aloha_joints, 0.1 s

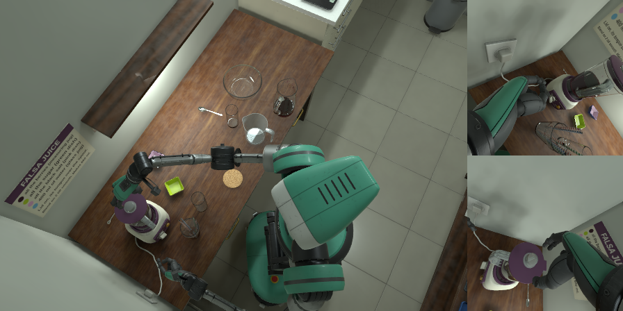R joints 73 13 -23 65 41 -87 -15, 663 -136 427, 11 -3 -99, 82 57 7, 71, tips 15 4 124, 24 90 125, 6 90 125, -10 40 65, -21 39 59. L joints 24 30 -27 105 46 -57 87, 539 59 230, 12 -89 -44, -83 -33 44, 0, tips 33 -78 94, 29 -110 122, 5 -40 64, -10 -38 59, -22 -37 55. Torso joints 339. Base. Camera 237 266 1794, 1 -37 -93, -100 6 -4
[0.411, 0.522, -0.465, 1.827, 0.796, -0.996, 1.514, 0.00, 0.033, -0.078, 0.094, 0.029, -0.110, 0.122, 0.005, -0.040, 0.064, -0.010, -0.038, 0.059, -0.022, -0.037, 0.055, 1.271, 0.227, -0.410, 1.133, 0.711, -1.525, -0.264, 0.74, 0.015, 0.004, 0.124, 0.024, 0.090, 0.125, 0.006, 0.090, 0.125, -0.010, 0.040, 0.065, -0.021, 0.039, 0.059, 0.339, 0.000, 0.000, 0.000]

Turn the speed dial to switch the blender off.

[0.408, 0.572, -0.435, 1.956, 0.722, -1.017, 1.544, 0.00, 0.033, -0.078, 0.095, 0.028, -0.110, 0.122, 0.005, -0.040, 0.064, -0.010, -0.038, 0.059, -0.022, -0.037, 0.055, 1.133, 0.380, -0.418, 1.513, 0.702, -1.594, -0.091, 0.73, 0.015, 0.004, 0.124, 0.024, 0.089, 0.125, 0.006, 0.090, 0.125, -0.010, 0.040, 0.066, -0.021, 0.039, 0.059, 0.337, 0.000, 0.000, 0.000]
